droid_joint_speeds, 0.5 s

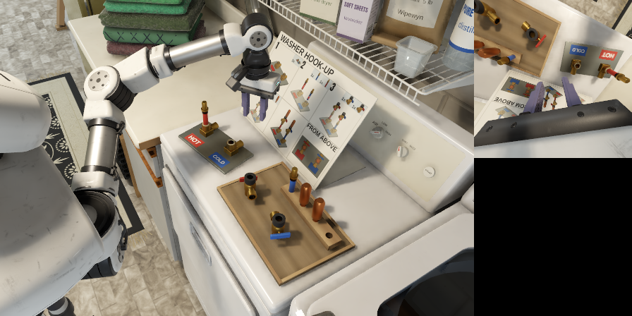R joints -58 113 73 88 67 107 119, 735 85 1122, 1 0 -100, -42 91 0, 35. Torso joints 595. Base. Camera 200 -501 1730, 45 56 -70, 78 -63 0

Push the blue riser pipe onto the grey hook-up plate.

[0.43, 0.02, 0.13, 0.05, -0.03, -0.13, -0.51, 0.68, 0.001, 0.000, 0.000, 0.000]
